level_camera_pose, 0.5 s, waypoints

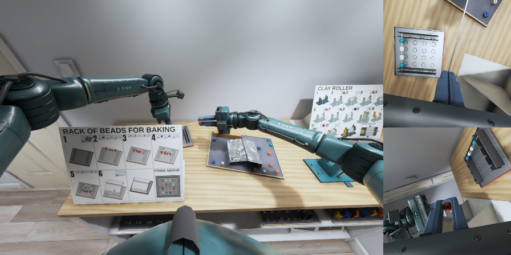R 45 379 481, -92 26 30, 24 96 -13, 16. L -94 401 465, 21 98 3, 11 0 -99, 1. Base. Camera 571, 0 65 76, 100 0 0
R511595370408526530524596487016 L477600366521598503511500401001 B500500500

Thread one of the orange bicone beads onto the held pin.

R500597369408527530524596487013 L477600366521598503511500401000
